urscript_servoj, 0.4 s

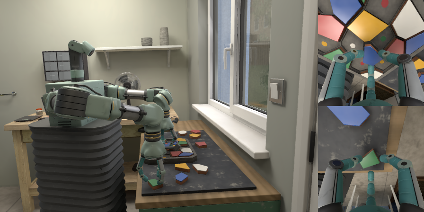R joints 102 50 -115 105 -112 87 -46, 483 -289 50, 0 0 -100, -28 -96 0, 48, tips 0 -32 147, 28 16 147, -27 16 146. L joints 84 17 -85 100 -133 114 39, 467 23 68, 1 0 -100, 99 -11 1, 38, tips 0 28 146, 23 -13 146, -24 -13 146. Torso joints 332. Base. Camera 677 -1081 456, -20 97 -16, 98 20 -4
servoj([1.7852, 0.8812, -2.0052, 1.8348, -1.9538, 1.5138, -0.8094]) # right
rq_move(168) # right
set_thumb([0.000, -0.032, 0.147]) # right
set_index([0.028, 0.016, 0.147]) # right
set_middle([-0.027, 0.016, 0.146]) # right
servoj([1.4668, 0.3028, -1.4904, 1.7533, -2.3292, 1.9971, 0.6772]) # left
rq_move(186) # left
set_thumb([0.000, 0.028, 0.146]) # left
set_index([0.023, -0.013, 0.146]) # left
set_middle([-0.024, -0.013, 0.146]) # left
set_torso([0.332])
set_base([0.000, 0.000, 0.0000])

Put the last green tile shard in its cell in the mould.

servoj([1.7686, 0.8757, -2.0051, 1.8281, -1.9596, 1.5004, -0.8019]) # right
rq_move(169) # right
servoj([1.4509, 0.3089, -1.4968, 1.7604, -2.3396, 1.9856, 0.6838]) # left
rq_move(213) # left
set_thumb([0.000, 0.018, 0.143]) # left
set_index([0.012, -0.005, 0.142]) # left
set_middle([-0.012, -0.005, 0.141]) # left
